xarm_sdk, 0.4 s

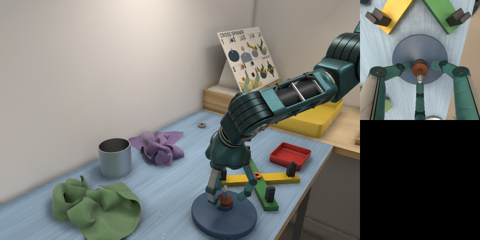R 397 391 67, 0 0 -100, -82 57 0, 54, tips 0 -34 152, 31 18 152, -31 18 152. Camera 166 890 487, 54 -74 -39, -81 -59 0
arm.set_servo_cartesian([397.1, 391.2, 66.7, 179.9, -0.2, -124.7])
arm.set_gripper_position(311)
arm.move_thumb(0.0, -34.1, 152.4)
arm.move_index(31.2, 18.0, 152.4)
arm.move_middle(-31.1, 17.9, 152.3)

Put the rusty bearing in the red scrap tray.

arm.set_servo_cartesian([396.7, 390.9, 54.6, 179.9, -0.2, -124.7])
arm.set_gripper_position(231)
arm.move_thumb(0.0, -25.9, 152.4)
arm.move_index(24.9, 14.7, 152.4)
arm.move_middle(-24.8, 14.7, 152.3)
